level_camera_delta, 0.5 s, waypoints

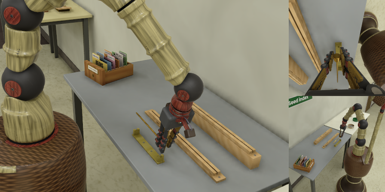R 96 689 935, -16 94 31, -89 0 -46, 21. Base. Camera 775, 2 48 88, 100 -4 0

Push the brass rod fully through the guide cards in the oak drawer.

R429455677501538501480 B500500500
